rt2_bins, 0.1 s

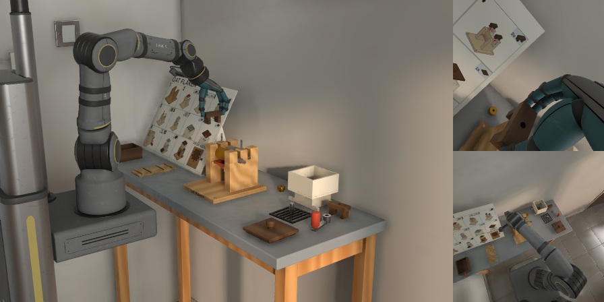R 463 66 223, 0 -2 -100, 100 -2 0, 53, tips 13 5 105, 18 71 105, 3 71 105. Base. Camera -492 -1412 610, 54 79 -28, 83 -56 -1

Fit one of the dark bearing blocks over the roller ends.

0 129 121 120 128 128 129 133 128 128 128 128 128 128 128 128 128 128 128 128
